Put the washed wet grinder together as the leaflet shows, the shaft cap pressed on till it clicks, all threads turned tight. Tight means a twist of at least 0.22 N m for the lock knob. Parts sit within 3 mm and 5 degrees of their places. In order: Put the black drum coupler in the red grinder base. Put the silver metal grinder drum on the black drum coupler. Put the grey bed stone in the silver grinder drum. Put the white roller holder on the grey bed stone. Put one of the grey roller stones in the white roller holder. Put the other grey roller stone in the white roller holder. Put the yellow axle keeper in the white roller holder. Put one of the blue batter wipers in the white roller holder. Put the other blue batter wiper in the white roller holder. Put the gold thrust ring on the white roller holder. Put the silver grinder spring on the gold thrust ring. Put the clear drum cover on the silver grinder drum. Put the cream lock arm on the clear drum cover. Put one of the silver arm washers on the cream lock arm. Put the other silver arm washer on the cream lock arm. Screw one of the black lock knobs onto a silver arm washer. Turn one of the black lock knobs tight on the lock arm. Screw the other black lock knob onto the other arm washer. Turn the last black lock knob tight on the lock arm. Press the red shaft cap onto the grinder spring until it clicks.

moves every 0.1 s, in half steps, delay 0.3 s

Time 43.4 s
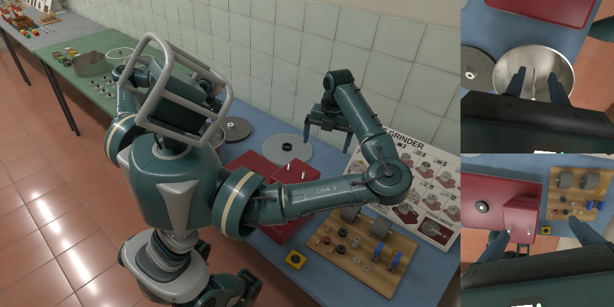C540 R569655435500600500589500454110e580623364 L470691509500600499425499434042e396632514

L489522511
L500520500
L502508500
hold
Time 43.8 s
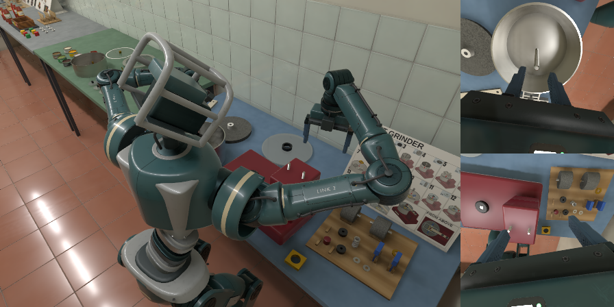C540 R568655435500600500589500454110e580623364 L458688520500600499427499432042e385634511

hold
L502522500
L502542500500500498500
L502550500
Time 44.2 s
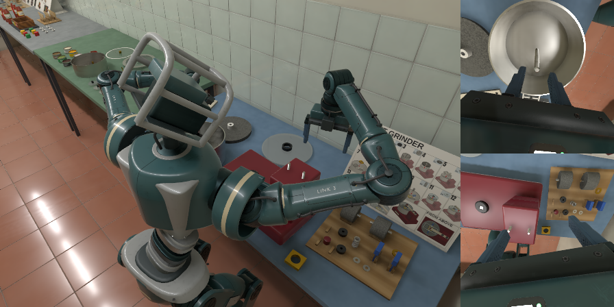C540 R569655435500600500589500454110e580623364 L458690520499600499427499432042e385635511

L500546498
L502534498
L502522500
L500510500
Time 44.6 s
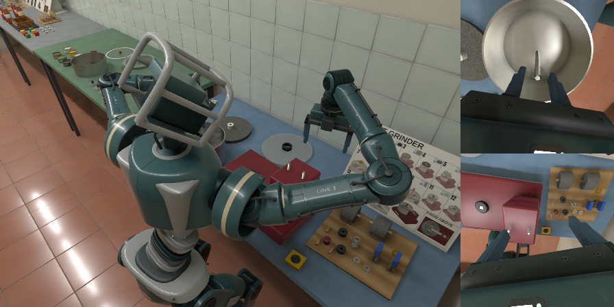C540 R569655435500600500589500454110e580623364 L459699520500600499427499432042e385637511

hold
L500500500
L500500500500500500460
L500500500500500500460
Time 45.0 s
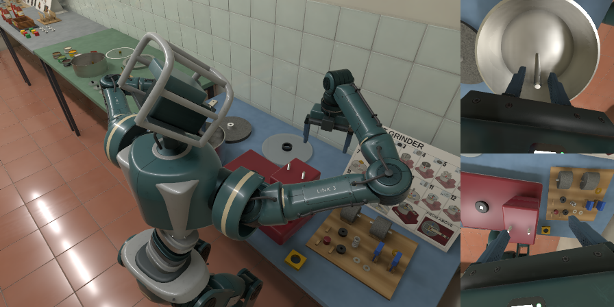C540 R569655435500600500589500454110e580623364 L459703520500600499427499432042e385639512

L500500500500500500464
hold
hold
hold
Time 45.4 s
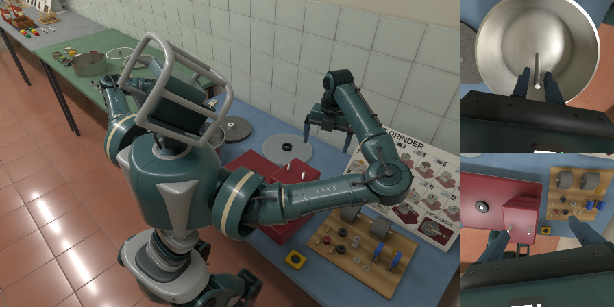C540 R569655435500600500589500454110e580623364 L459703520500600499427499432018e385639512

hold
hold
L500468500e500486498
L500434500e494472494
L504400500
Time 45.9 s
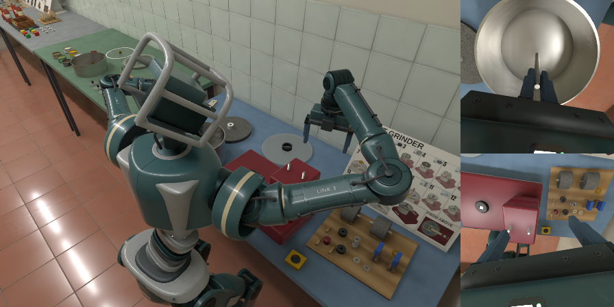C540 R569655435500600500589500454110e580623364 L459703520500600499427499432012e385639512

L506388496
L519400483
L537428465
L559456445
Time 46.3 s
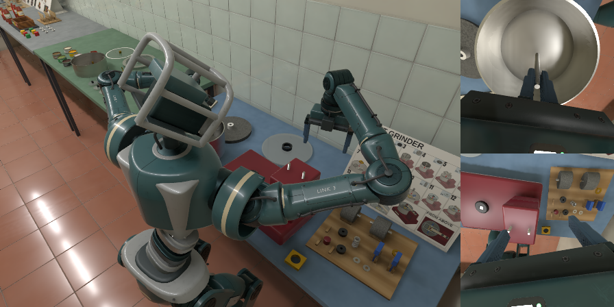C540 R569655435500600500589500454110e580623364 L459689520499600498427498432012e385635511

L574472432e569462512
L580482424e582460509
L580484424e588464505
L580484424e592468499
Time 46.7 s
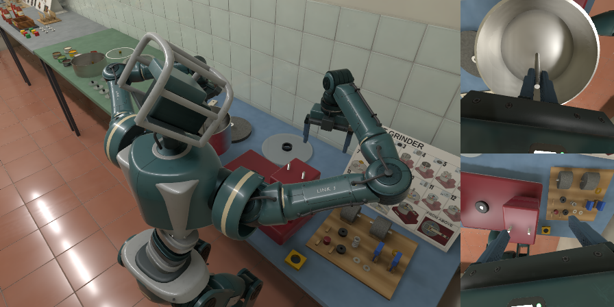C540 R569655435500600500589500454110e580623364 L468677512500600499427499431012e392628512

L580482424e595468492
L580482424e595470486
L578482424e596472480
L580482424500500498500e594476473
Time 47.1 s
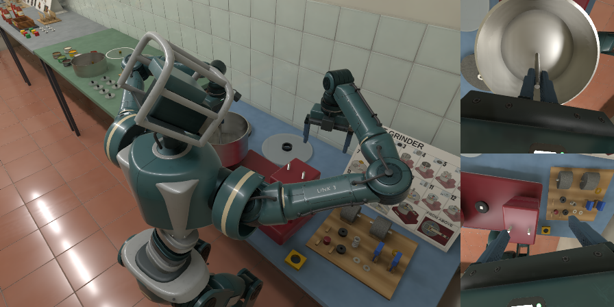C540 R569655435500600500589500454110e580623364 L486674496499600499427499431012e411621514

L578484426e593478465
L574486430e587484463
L563490439e575490464
L539506463e546500480
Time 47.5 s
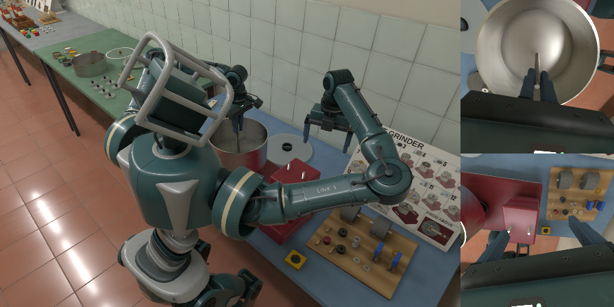C540 R569655435500600500589500454110e580623364 L503672480500600499428499431012e432615510

L511520489e516506495
L498514504e502506502
Le500502500
L500492500
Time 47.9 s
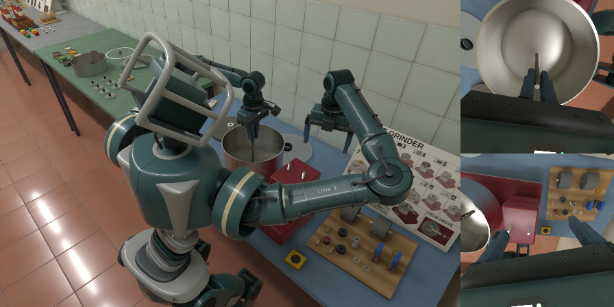C540 R569655435500600500589500454110e580623364 L515673470500600499427500431012e447614503

hold
L498496500
L496508498
L496520496
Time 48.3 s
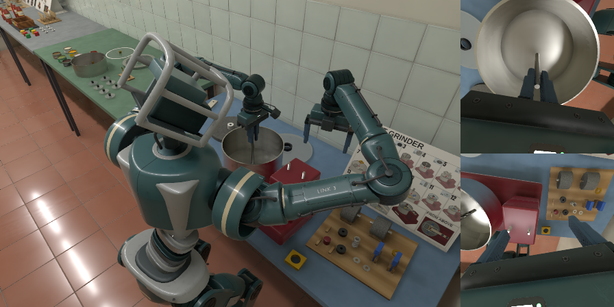C540 R569655435500600500589500454110e580623364 L515675470500600499427500431012e448615504

L498518498
L500510500
L500504498
L498502498
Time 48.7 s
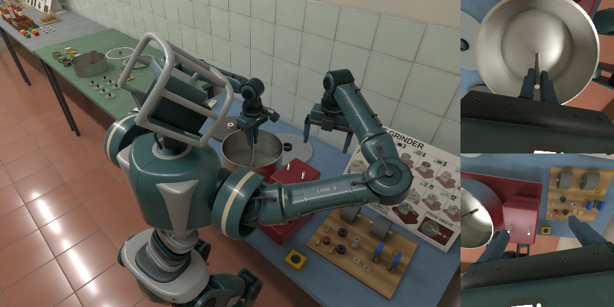C540 R569655435500600500589500454110e580623364 L514679470500600499427500431012e448616504

hold
hold
L500492500
Le500494498
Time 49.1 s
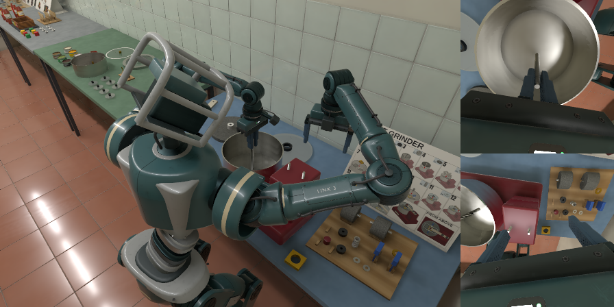C540 R569655435500600500589500454110e580623364 L514681470500600499427500431012e448618505

hold
L500494500
L500500500
L500504500
L498506498
